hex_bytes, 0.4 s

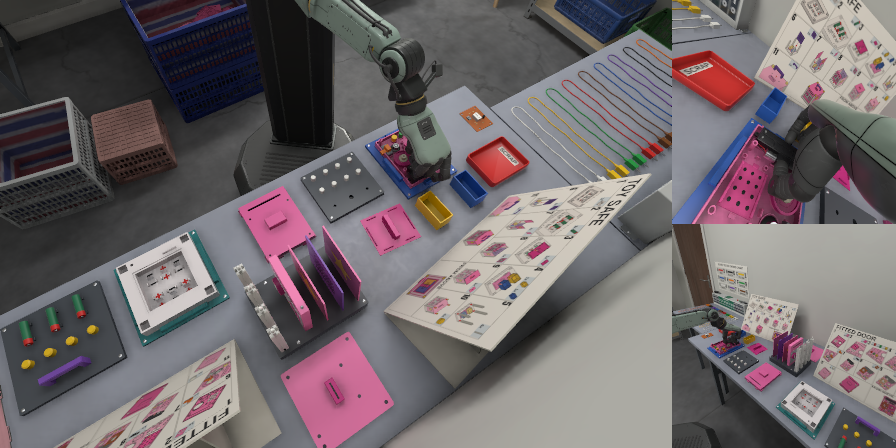R 219 744 524, 1 100 1, 52 1 -86, 21, tips 22 29 129, 23 83 131, 8 54 76, -14 52 68. Base. Camera 770, 1 89 45, 100 -1 0

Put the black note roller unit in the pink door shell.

800800800800800800CED7FD7A781A7F486581B800800800800800800800800800
